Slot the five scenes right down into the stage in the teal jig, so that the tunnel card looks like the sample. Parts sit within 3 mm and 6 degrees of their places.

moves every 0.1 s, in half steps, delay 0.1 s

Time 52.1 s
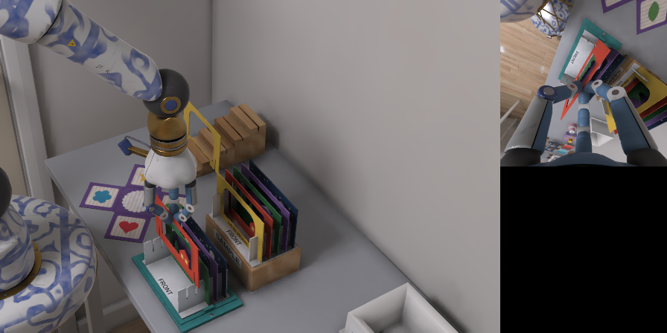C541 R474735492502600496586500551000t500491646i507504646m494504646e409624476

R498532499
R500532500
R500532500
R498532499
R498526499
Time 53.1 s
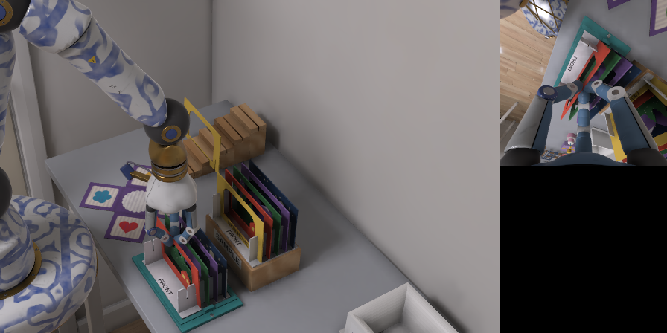C541 R474748492502600496586500551000t500491646i507504646m494504646e418626480

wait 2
Rt500506497i495496497m505495497
Rt500499500i500500501m501500500
Ri501500500m499500500
Rt500498500i501501500m499501500
Ri502501499m498501499
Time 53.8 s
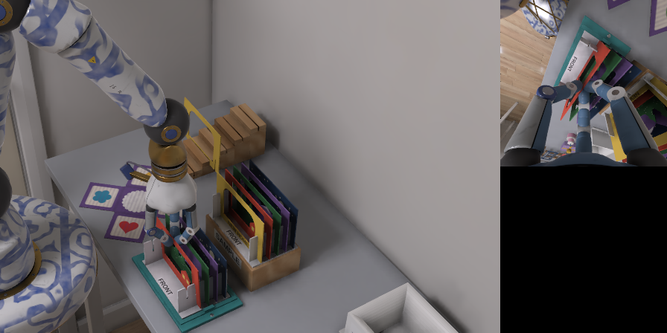C541 R474748492502600497586500551003t500489646i508505646m493505646e418626480

Rt500497500i503501500m497501500
Ri503501500m497501500
Rt500499500m497501500
Rm499500500
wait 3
R500478500t500495500i505503500m494503500
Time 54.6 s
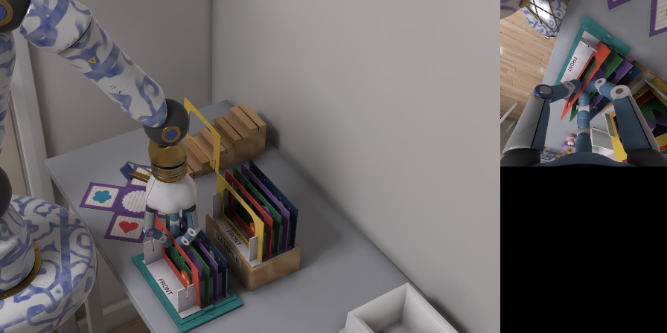C541 R474749492502600497586500551009t500487646i511506646m490506646e418626480

R501454503t500489500i510506500m489506500
R502432517t500488500i511506500m488506500
R505424537m491505501
R507434566502500501500
R508452589503500499500i502501500
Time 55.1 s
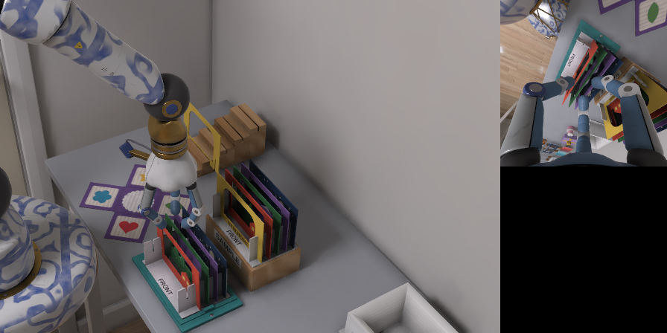C541 R474736495502600496586500551032t500475646i521512646m479512646e410624477

R511474604
R512488607503500499500
R513496610
R511500609504500497500
R511504609504500497500e532516550
